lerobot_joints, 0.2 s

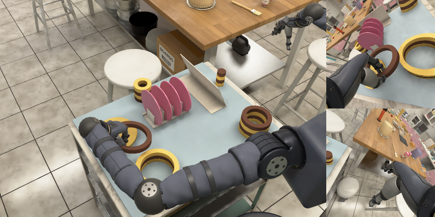R joints 85 43 -70 87 -120 79 -138, 660 -230 262, 0 0 -100, 100 0 0, 96, tips 15 -12 123, 21 106 124, 4 106 125, -13 107 122, -28 104 102. L joints -19 81 21 75 117 -77 -72, 415 576 134, -1 -1 -100, -64 77 0, 10, tips 15 -34 124, 23 -58 125, 6 -60 125, -10 -41 56, -22 -41 51. Torso joints 684. Base. Camera -324 652 1128, 64 -21 -74, -31 -95 0
{"right_j1.pos": 85.1, "right_j2.pos": 42.6, "right_j3.pos": -69.7, "right_j4.pos": 87.2, "right_j5.pos": -119.5, "right_j6.pos": 79.1, "right_j7.pos": -138.0, "right_grip.pos": 100, "right_thumb_x.pos": 15.0, "right_thumb_y.pos": -12.0, "right_thumb_z.pos": 123.1, "right_index_x.pos": 21.1, "right_index_y.pos": 105.6, "right_index_z.pos": 124.2, "right_middle_x.pos": 4.0, "right_middle_y.pos": 106.3, "right_middle_z.pos": 125.3, "right_ring_x.pos": -12.5, "right_ring_y.pos": 106.7, "right_ring_z.pos": 121.6, "right_little_x.pos": -28.1, "right_little_y.pos": 104.4, "right_little_z.pos": 102.2, "left_j1.pos": -19.1, "left_j2.pos": 81.1, "left_j3.pos": 20.6, "left_j4.pos": 74.7, "left_j5.pos": 117.0, "left_j6.pos": -76.9, "left_j7.pos": -72.5, "left_grip.pos": 11, "left_thumb_x.pos": 15.0, "left_thumb_y.pos": -33.5, "left_thumb_z.pos": 123.6, "left_index_x.pos": 23.5, "left_index_y.pos": -58.1, "left_index_z.pos": 125.5, "left_middle_x.pos": 6.3, "left_middle_y.pos": -59.8, "left_middle_z.pos": 125.0, "left_ring_x.pos": -10.1, "left_ring_y.pos": -41.5, "left_ring_z.pos": 56.5, "left_little_x.pos": -21.5, "left_little_y.pos": -41.0, "left_little_z.pos": 51.2, "t1.pos": 684.5, "forward.pos": 0.0, "left.pos": 0.0, "turn_left.pos": 0.0}

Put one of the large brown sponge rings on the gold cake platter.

{"right_j1.pos": 85.1, "right_j2.pos": 42.6, "right_j3.pos": -69.6, "right_j4.pos": 87.3, "right_j5.pos": -119.5, "right_j6.pos": 79.1, "right_j7.pos": -138.0, "right_grip.pos": 100, "right_thumb_x.pos": 14.9, "right_thumb_y.pos": -12.0, "right_thumb_z.pos": 123.1, "right_index_x.pos": 21.1, "right_index_y.pos": 105.6, "right_index_z.pos": 124.3, "right_middle_x.pos": 3.9, "right_middle_y.pos": 106.3, "right_middle_z.pos": 125.3, "right_ring_x.pos": -12.6, "right_ring_y.pos": 106.7, "right_ring_z.pos": 121.6, "right_little_x.pos": -28.2, "right_little_y.pos": 104.3, "right_little_z.pos": 102.2, "left_j1.pos": -7.9, "left_j2.pos": 84.6, "left_j3.pos": 4.5, "left_j4.pos": 71.5, "left_j5.pos": 121.6, "left_j6.pos": -71.5, "left_j7.pos": -73.0, "left_grip.pos": 0, "left_thumb_x.pos": 16.1, "left_thumb_y.pos": -45.5, "left_thumb_z.pos": 120.0, "left_index_x.pos": 22.1, "left_index_y.pos": -50.2, "left_index_z.pos": 122.6, "left_middle_x.pos": 6.3, "left_middle_y.pos": -54.0, "left_middle_z.pos": 122.1, "left_ring_x.pos": -10.0, "left_ring_y.pos": -43.4, "left_ring_z.pos": 55.6, "left_little_x.pos": -21.5, "left_little_y.pos": -41.8, "left_little_z.pos": 51.2, "t1.pos": 684.4, "forward.pos": 0.0, "left.pos": 0.0, "turn_left.pos": 0.0}
